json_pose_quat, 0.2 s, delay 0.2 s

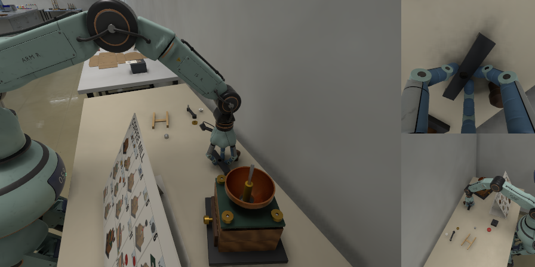R 599 -101 777, -1 0 -100, 100 1 -1, 23, tips 0 -25 147, 13 10 145, -14 10 145. Base. Camera 314 -606 1303, 30 76 -57, 93 -37 -1
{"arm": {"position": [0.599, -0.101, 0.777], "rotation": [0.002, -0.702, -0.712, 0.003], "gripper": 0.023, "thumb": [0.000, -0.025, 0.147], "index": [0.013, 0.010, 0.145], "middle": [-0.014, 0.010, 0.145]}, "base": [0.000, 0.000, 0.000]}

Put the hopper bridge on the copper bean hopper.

{"arm": {"position": [0.594, -0.119, 0.846], "rotation": [0.002, -0.717, -0.697, 0.002], "gripper": 0.007, "thumb": [0.000, -0.016, 0.143], "index": [0.007, 0.003, 0.141], "middle": [-0.008, 0.005, 0.141]}}
